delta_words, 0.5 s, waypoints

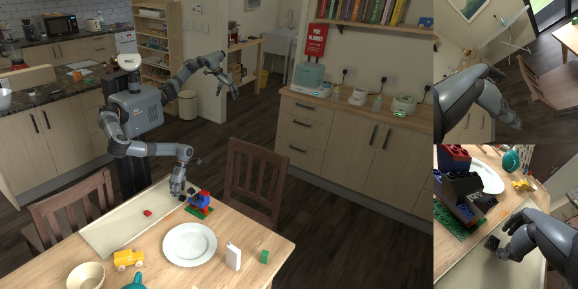R -198 1045 1222, 0 100 0, -44 0 -90, 43, tips 17 17 124, 26 76 124, 6 77 125, -13 40 67. L 59 674 1667, 1 100 0, -91 1 42, 96, tips 17 13 122, 29 -106 123, 6 -107 125, -18 -107 121. Base. Camera 1106, 0 52 85, 100 0 0

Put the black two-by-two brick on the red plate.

R right 11 down 32 near 1 close 4t500504500i500498501m500497500r500500500 L right 0 B500500500
